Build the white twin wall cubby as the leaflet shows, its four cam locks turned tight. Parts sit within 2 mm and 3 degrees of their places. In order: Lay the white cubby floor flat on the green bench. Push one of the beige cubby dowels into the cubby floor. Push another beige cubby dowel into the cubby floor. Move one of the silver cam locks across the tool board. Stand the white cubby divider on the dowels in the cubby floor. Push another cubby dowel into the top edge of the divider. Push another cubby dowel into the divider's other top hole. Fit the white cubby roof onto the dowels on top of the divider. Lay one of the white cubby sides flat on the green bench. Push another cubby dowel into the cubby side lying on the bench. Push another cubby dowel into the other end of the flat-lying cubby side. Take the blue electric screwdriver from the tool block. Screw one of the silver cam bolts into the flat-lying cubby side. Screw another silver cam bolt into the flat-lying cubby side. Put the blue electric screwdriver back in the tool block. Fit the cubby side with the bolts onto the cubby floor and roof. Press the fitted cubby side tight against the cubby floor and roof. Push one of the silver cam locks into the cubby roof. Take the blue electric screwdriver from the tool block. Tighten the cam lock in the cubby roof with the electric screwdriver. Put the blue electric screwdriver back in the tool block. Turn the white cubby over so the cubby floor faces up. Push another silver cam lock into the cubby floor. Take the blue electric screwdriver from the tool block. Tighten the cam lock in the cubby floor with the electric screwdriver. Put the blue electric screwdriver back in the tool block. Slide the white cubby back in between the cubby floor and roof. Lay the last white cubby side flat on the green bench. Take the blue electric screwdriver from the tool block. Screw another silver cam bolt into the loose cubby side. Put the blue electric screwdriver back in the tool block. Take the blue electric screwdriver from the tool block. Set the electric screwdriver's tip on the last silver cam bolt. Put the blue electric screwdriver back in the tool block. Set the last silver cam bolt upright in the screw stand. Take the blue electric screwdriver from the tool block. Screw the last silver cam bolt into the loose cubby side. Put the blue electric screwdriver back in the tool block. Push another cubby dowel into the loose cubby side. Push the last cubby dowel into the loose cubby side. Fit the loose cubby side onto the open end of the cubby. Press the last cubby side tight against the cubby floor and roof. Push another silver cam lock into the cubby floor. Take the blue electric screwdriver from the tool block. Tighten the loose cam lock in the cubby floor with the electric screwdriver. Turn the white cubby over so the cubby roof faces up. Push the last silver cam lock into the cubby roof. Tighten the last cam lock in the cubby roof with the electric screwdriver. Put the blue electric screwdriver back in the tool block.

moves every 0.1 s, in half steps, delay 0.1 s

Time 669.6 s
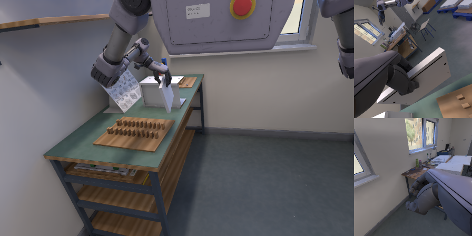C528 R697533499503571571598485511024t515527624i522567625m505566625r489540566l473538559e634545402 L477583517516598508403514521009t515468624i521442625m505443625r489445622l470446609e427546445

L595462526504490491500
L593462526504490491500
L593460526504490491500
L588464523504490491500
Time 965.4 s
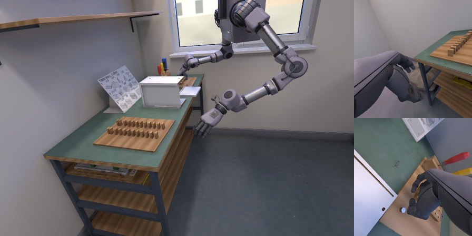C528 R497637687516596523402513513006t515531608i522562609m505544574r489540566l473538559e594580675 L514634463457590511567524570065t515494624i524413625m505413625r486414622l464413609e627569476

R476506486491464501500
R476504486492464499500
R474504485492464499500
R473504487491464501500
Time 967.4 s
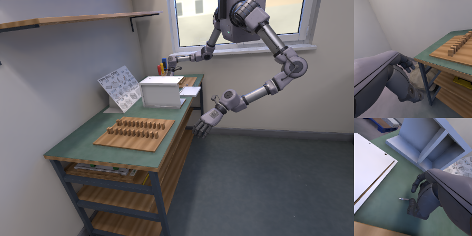C528 R470645672500600500464500407006t515531608i522562609m505544574r489540566l473538559e550578672 L514634463457590511567524570065t515494624i524413625m505413625r486414622l464413609e627569476

R501520498
R500510500500500500500
hold
hold
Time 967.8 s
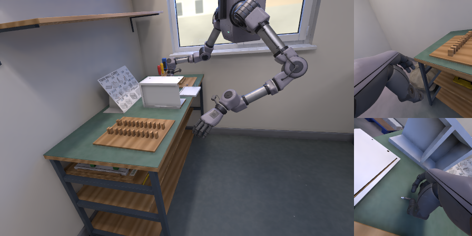C528 R470648672500600500465500406006t515531608i522562609m505544574r489540566l473538559e548578670 L514634463457590511567524570065t515494624i524413625m505413625r486414622l464413609e627569476

hold
hold
hold
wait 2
R500512500
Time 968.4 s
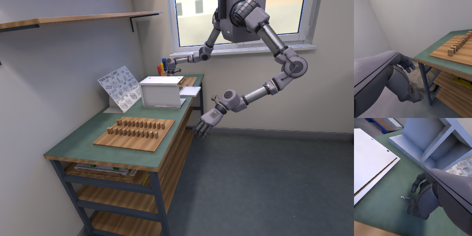C528 R470648672500600500465500406006t515531608i522562609m505544574r489540566l473538559e548578670 L514634463457590511567524570065t515494624i524413625m505413625r486414622l464413609e627569476

R502522501
R503522499
R501516498
R500514500
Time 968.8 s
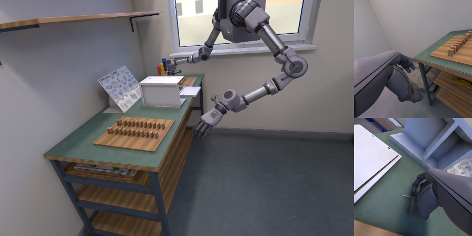C528 R471652672500600500465500406006t515531608i522562609m505544574r489540566l473538559e547578669 L514634463457590511567524570065t515494624i524413625m505413625r486414622l464413609e627569476

R498512499
R500508500
hold
hold
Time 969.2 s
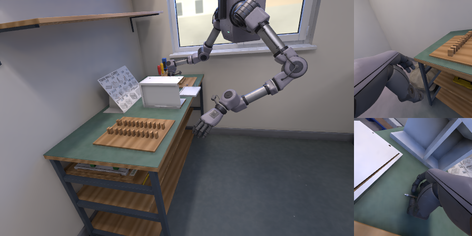C528 R470654672500600500465500406006t516531608i522562609m505544574r489540566l473538559e546578668 L514634463457590511567524570065t515494624i524413625m505413625r486414622l464413609e627569476

Rt500503501i500497501
Rt500504501i500496501
Ri500496500
Rt500503500i500495500
Rt500503500i500495500
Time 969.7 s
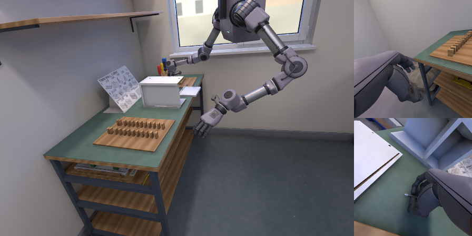C528 R470654672500600500465500406000t516535608i522557609m505544574r489540566l473538559e546578668 L514634463457590511567524570065t515494624i524413625m505413625r486414622l464413609e627569476

Ri500495500
Rt500503500i500496500
Rt500499500i500499500
Rt500501499i500498499m500500499r500500499l500500499
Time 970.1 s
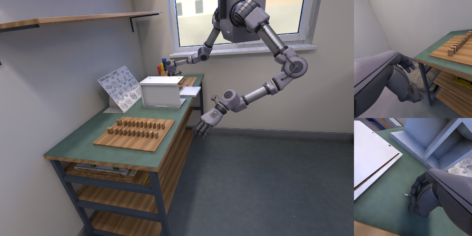C528 R470654672500600500465500406000t516537608i521553609m505544574r489540566l473538559e546578668 L514634463457590511567524570065t515494624i524413625m505413625r486414622l464413609e627569476

Rt500502498i500497498m500500497r500500497l500500497
Rt500504499
Rm500500497r500500497
R502502501m500500497r500500497l500500498
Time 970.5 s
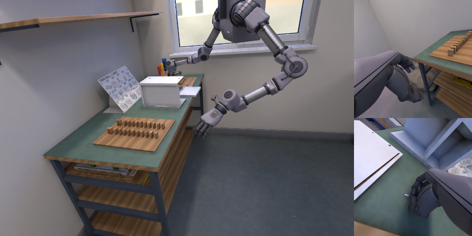C528 R470654672500600500465500406000t515537607i521553609m505544571r489540563l473538557e546578668 L514634463457590511567524570065t515494624i524413625m505413625r486414622l464413609e627569476

Ri500497499m500500497l500500498
Rm500500497r500500497l500500498
Rm500500497r500501498l500500498
hold
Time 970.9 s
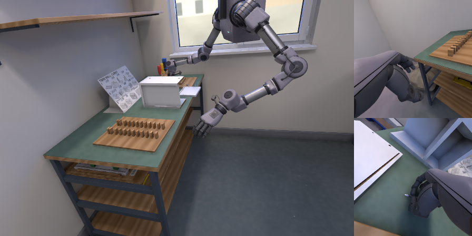C528 R470654672500600500465500406000t515538608i521553609m505544567r489540559l473538554e546578668 L514634463457590511567524570065t515494624i524413625m505413625r486414622l464413609e627569476

R502500501m500501497r500501499l500501498
R502496501
R502490501i500496498r500501499
R500488500
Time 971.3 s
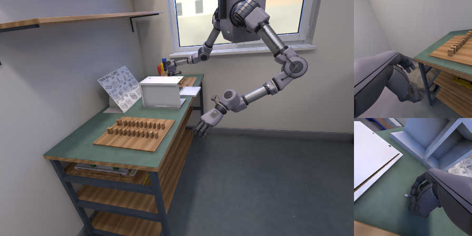C528 R471653672500600500465500406000t515538608i521553609m505545564r488541558l473538553e547578669 L514634463457590511567524570065t515494624i524413625m505413625r486414622l464413609e627569476

R498486499
R500486500
R500486500
R500488500
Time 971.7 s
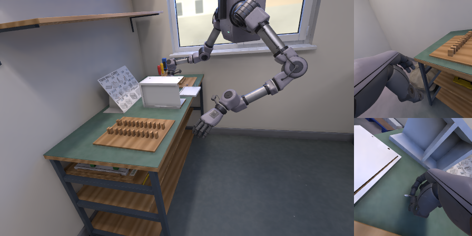C528 R471650672500600500465500406000t515538608i521553609m505545564r488542558l473538552e548578670 L514634463457590511567524570065t515494624i524413625m505413625r486414622l464413609e627569476

R500484500
R500484500
R500488500
R500494500
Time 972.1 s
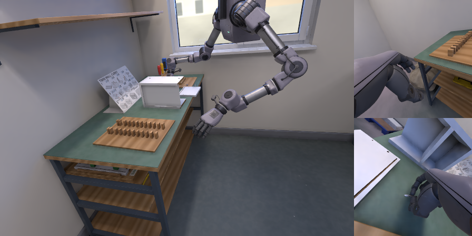C528 R471647672500600500465500406000t515538608i521553609m505545564r488542558l473538552e549578671 L514634463457590511567524570065t515494624i524413625m505413625r486414622l464413609e627569476

hold
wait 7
R498500499
hold
hold
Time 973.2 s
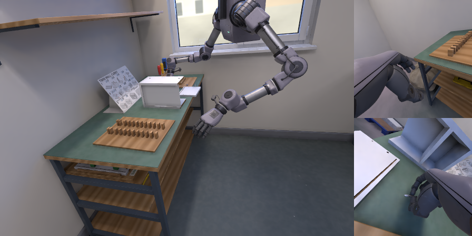C528 R470647672500600500465500406000t515538608i521553609m505545564r488542558l473538552e549578671 L514634463457590511567524570065t515494624i524413625m505413625r486414622l464413609e627569476

hold
R500490500
R500482500
R501480503
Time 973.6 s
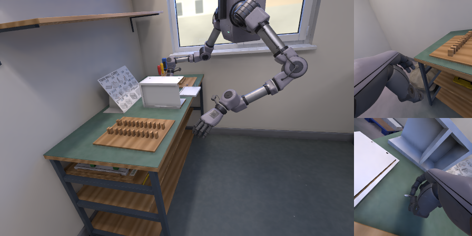C528 R470645672500600500465500406000t515538608i521553609m505545564r488542558l473538552e550578672 L514634463457590511567524570065t515494624i524413625m505413625r486414622l464413609e627569476

R502482501502502501500
R501484503504506502500
R503490503503508503500
R502492505505510504500
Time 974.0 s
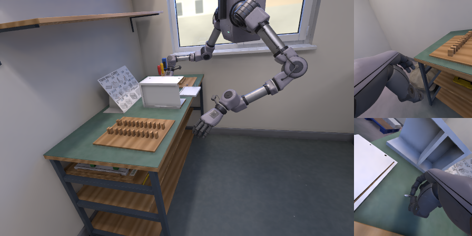C528 R470642672499600502462501408000t515538608i521553609m505545564r488542558l473538552e553578674 L514634463457590511567524570065t515494624i524413625m505413625r486414622l464413609e627569476

R504494506505512504500
R504496506506514507500
R504498506506514507500
R504500506507514505500
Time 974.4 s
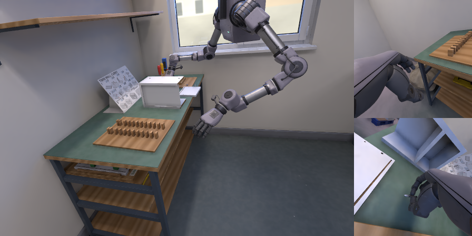C528 R471641674495600507453503412000t515538608i521553609m505545564r488542558l473538552e560578676 L514634463457590511567524570065t515494624i524413625m505413625r486414622l464413609e627569476

R504500506507514505500t502503499i500495497l500501500
R504498506508516508500
R506498507508516508500
R504500506508514508500
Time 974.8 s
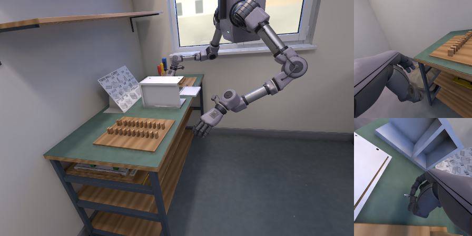C528 R472640675492599513443506418000t516537608i521552609m505545564r488542558l472539552e566579677 L514634463457590511567524570065t515494624i524413625m505413625r486414622l464413609e627569476

R502500505508514508500
R504500506507516505500
R504500506507516505500
R503500508508516508500
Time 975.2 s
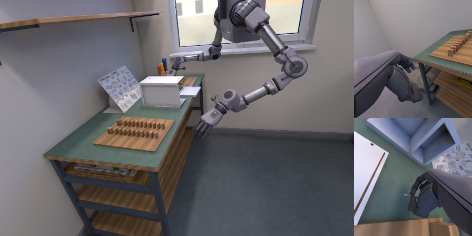C528 R472640677489598519434507425000t516537608i521552609m505545564r488542558l472539552e571580677 L514634463457590511567524570065t515494624i524413625m505413625r486414622l464413609e627569476

R503502508508516508500
R504500506508514508500
R504500506508514506500
R504500506508516506500
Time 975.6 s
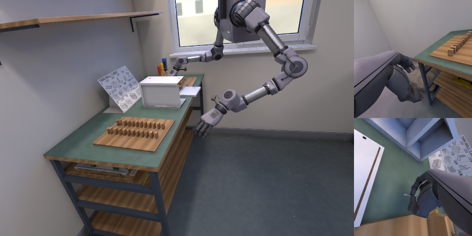C528 R473640679487596526426507434000t516537608i521552609m505545564r488542558l472539552e575581675 L514634463457590511567524570065t515494624i524413625m505413625r486414622l464413609e627569476

R504500506508516508500
R504500506508516508500
R504500506508516506500
R502500505508516506500
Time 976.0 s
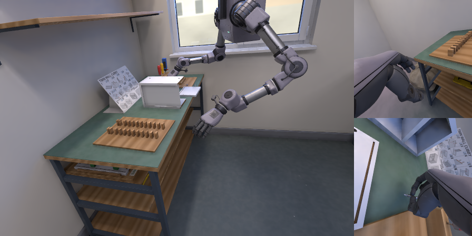C528 R474640680486593533418507444000t516537608i521552609m505545564r488542558l472539552e579583672 L514634463457590511567524570065t515494624i524413625m505413625r486414622l464413609e627569476

R501500507508514508500
R503500508506514507500
R505500509508516506500
R504500506508516506500
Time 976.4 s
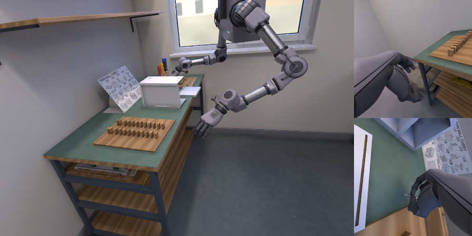C528 R474640682485591539412506454000t516537608i521552609m505545564r488542558l472539552e582585668 L514634463457590511567524570065t515494624i524413625m505413625r486414622l464413609e627569476

R503502503508516506500
R501500507508514508500
R501500507508514508500
R503500508508516506500
